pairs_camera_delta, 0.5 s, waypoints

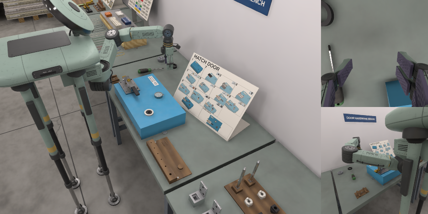R 51 -297 1719, 0 75 66, 28 63 -72, 75. Base. Camera 1042, 0 -74 -67

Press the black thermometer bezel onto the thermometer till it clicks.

position x=+38 y=-73 z=+121 rotation rx=+0.6 ry=-18.2 rz=-16.2 | base forward=+0 left=+0 turn_left=+0.0
